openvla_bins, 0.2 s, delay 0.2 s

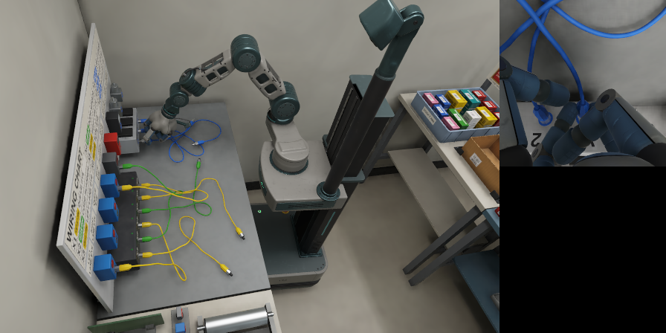R -401 -108 1381, -55 60 59, -44 39 -81, 33, tips 0 -31 128, -24 0 98, 0 21 155, -21 0 155. Base. Camera 1916, 10 -63 -77

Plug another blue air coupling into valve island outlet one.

127 128 128 128 128 128 29 128 128 128 128 128 128 128 128 128 128 128 128 128 128 128
